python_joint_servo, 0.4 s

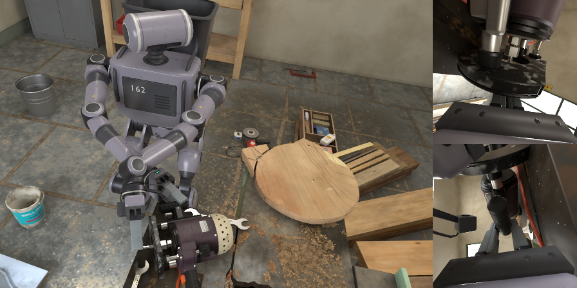R joints 82 -17 -90 39 -105 -5 99, 617 254 60, 55 84 1, 1 0 -100, 29. L joints 93 -2 -84 23 -145 57 154, 781 181 66, 81 34 -48, 42 22 88, 6. Torso joints 202. Camera 1212 387 830, -75 -7 -65, -17 98 10
right.servo_j([1.435, -0.293, -1.579, 0.679, -1.837, -0.089, 1.724])
right.gripper.move(0.029)
left.servo_j([1.626, -0.043, -1.464, 0.407, -2.535, 1.002, 2.693])
left.gripper.move(0.006)
torso.move(0.202)

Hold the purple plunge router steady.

right.servo_j([1.434, -0.295, -1.604, 0.672, -1.828, -0.099, 1.731])
right.gripper.move(0.000)
left.servo_j([1.603, -0.068, -1.480, 0.374, -2.621, 1.016, 2.756])
left.gripper.move(0.000)
torso.move(0.207)
